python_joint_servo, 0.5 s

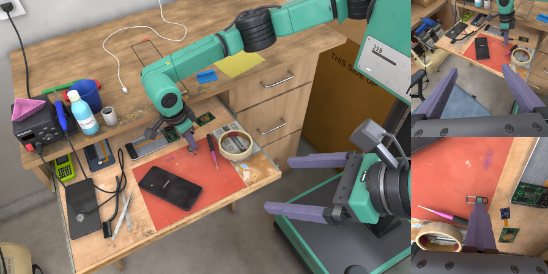R joints 66 32 -62 39 -115 97 -3, 512 -270 17, -23 -3 -97, 12 -99 0, 0. L joints 44 55 -26 104 -85 69 -25, 490 88 274, 40 -70 -59, -85 -52 5, 80. Torso joints 689. Camera 690 277 686, -25 -62 -75, -89 45 -8
right.servo_j([1.160, 0.563, -1.076, 0.682, -2.006, 1.691, -0.060])
right.gripper.move(0.000)
left.servo_j([0.772, 0.952, -0.461, 1.815, -1.483, 1.210, -0.439])
left.gripper.move(0.080)
torso.move(0.689)

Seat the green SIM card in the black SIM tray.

right.servo_j([1.160, 0.557, -1.078, 0.679, -2.006, 1.689, -0.056])
right.gripper.move(0.003)
left.servo_j([0.772, 0.951, -0.462, 1.813, -1.483, 1.211, -0.440])
